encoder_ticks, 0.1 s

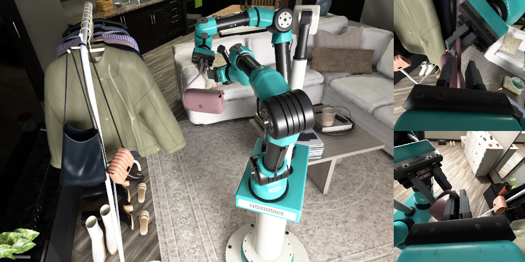R joints -34 7 99 54 72 74, 357 41 910, -31 88 -34, 86 42 30, 6. L joints -55 -18 126 104 -35 68, 307 48 897, 87 -40 -27, -42 -91 -1, 29. Camera -84 1087 1360, 35 -75 -56, -92 -38 -7
1663,2126,3175,2658,2872,2885,6,1420,1845,3480,3235,1652,2827,29

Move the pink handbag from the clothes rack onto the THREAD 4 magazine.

1663,2126,3174,2659,2873,2887,0,1412,1838,3482,3241,1643,2822,30
